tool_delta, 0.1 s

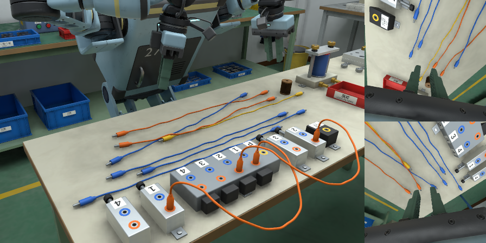R -42 283 736, -19 97 -12, 16 -9 -98, 22. L 281 286 963, 23 97 7, -71 11 69, 22. Base. Camera 1274, 1 47 88, 100 -1 0

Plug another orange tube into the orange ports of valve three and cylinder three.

R479478502501476487500 L481530500499477516500 B500500500
